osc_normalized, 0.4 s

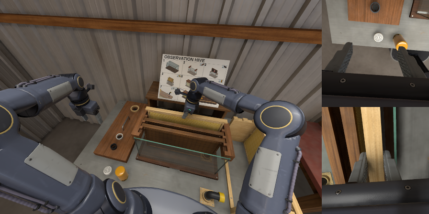R 561 -3 340, 0 18 -98, 100 -1 0, 25. L 361 450 402, 0 0 -100, 0 -100 0, 74. Base. Camera 53 20 891, 69 16 -71, 23 -97 0

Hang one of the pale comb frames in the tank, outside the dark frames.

[-0.002, 0.001, -0.228, -0.015, 0.006, 0.000, 1.00, -0.001, -0.002, 0.001, 0.000, 0.000, 0.000, -0.35, 0.000, 0.000, 0.000]
